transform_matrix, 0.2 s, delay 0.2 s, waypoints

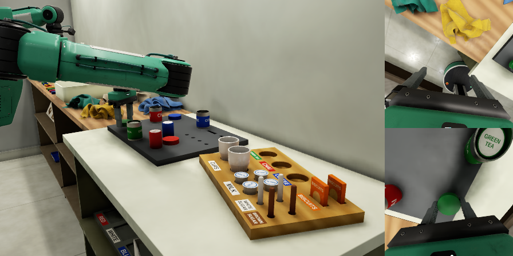R 540 -77 50, 0 0 -100, -98 -19 0, 54. L 517 288 240, 0 0 -100, 0 -100 0, 110. Base. Camera -272 -1045 378, 75 60 -28, 62 -79 -2
right matrix: 0.186 -0.983 0.004 0.540 -0.983 -0.186 0.000 -0.077 0.000 -0.004 -1.000 0.050; gripper: 0.054
left matrix: 1.000 0.000 -0.003 0.517 0.000 -1.000 -0.001 0.288 -0.003 0.001 -1.000 0.240; gripper: 0.110
base: 0.000 0.000 0.000

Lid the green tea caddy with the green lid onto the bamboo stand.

right matrix: 0.188 -0.982 0.005 0.520 -0.982 -0.188 -0.004 -0.112 0.005 -0.005 -1.000 0.125; gripper: 0.044
left matrix: 1.000 0.000 -0.001 0.517 0.000 -1.000 0.000 0.289 -0.001 0.000 -1.000 0.241
